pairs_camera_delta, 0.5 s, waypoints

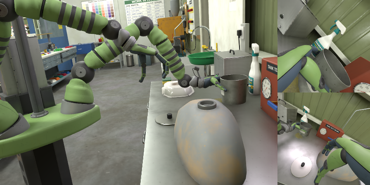R 55 -65 1014, 24 91 34, 97 -20 -17, 81, tips 15 -8 144, 23 88 144, 6 89 144. L 483 -31 1258, 63 34 -70, -77 26 -58, 118, tips 15 26 141, 23 -111 143, 7 -111 143. Camera 1331, -11 -95 -28

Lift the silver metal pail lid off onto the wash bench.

R: position x=+0 y=+0 z=-1 grip=+1 thumb thumb_x=+0 thumb_y=+0 thumb_z=+0 index index_x=+0 index_y=+0 index_z=+0 middle middle_x=+0 middle_y=+0 middle_z=+0 | L: position x=+0 y=+2 z=+0 rotation rx=+0.3 ry=-0.1 rz=+0.1 thumb thumb_x=+1 thumb_y=+24 thumb_z=-16 index index_x=+0 index_y=-23 index_z=-16 middle middle_x=+0 middle_y=-23 middle_z=-16
